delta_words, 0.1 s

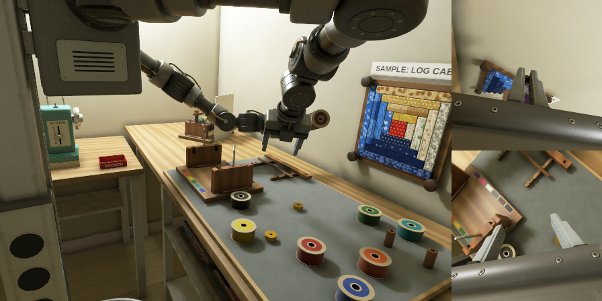R 163 230 753, 0 84 54, 99 6 -10, 77. L 302 224 1055, 100 0 3, -1 -94 34, 8. Base. Camera 1206, 1 31 95, 100 -4 0

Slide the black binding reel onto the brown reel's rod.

R left 38 down 26 near 18 tipnear 11 cw 2 tipleft 1 L right 0 tipaway 0 close 8 B500500500
